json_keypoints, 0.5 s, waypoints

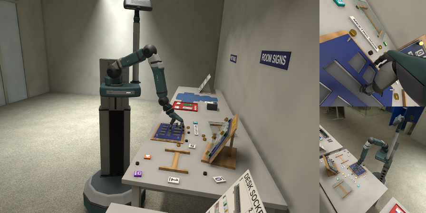R 363 444 22, 17 -7 -98, 36 93 -1, 48, tips 16 5 124, 15 91 126, 7 45 63. Base. Camera 1713 40 606, -94 19 -28, 18 98 5
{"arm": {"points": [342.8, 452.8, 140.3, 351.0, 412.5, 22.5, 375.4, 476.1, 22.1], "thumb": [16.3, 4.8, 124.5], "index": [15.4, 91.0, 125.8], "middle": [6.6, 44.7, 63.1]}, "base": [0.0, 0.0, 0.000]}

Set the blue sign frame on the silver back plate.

{"arm": {"points": [343.6, 452.7, 139.2, 350.0, 407.7, 21.5, 377.9, 480.5, 21.0], "thumb": [16.0, -3.4, 124.3], "index": [15.4, 98.3, 125.5], "middle": [6.6, 44.2, 65.5]}, "base": [-0.1, 0.0, 0.000]}
